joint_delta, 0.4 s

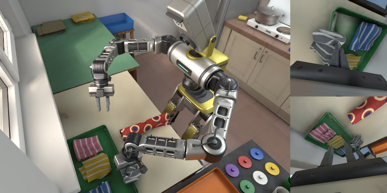R joints 88 31 -76 86 90 -78 -6, 539 -63 218, 21 37 -91, -87 49 -1, 32. L joints 82 39 -90 81 74 -73 -46, 574 213 85, 28 -1 -96, 96 -2 28, 3. Torso joints 375. Base. Camera 668 553 919, -36 -60 -72, -86 51 0

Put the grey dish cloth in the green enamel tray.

R501500500500501499500500 L507467493405524517437497
